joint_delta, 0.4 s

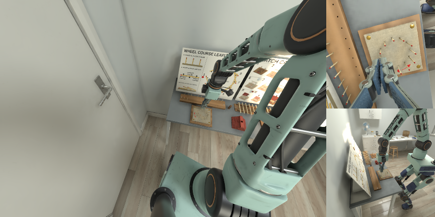R joints -13 27 5 114 -5 39 -85, 452 126 72, 0 -1 -100, -96 -27 0, 1. Torso joints 325. Camera -18 168 648, 48 26 -84, 47 -88 0

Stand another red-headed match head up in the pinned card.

R499511499501498489502499
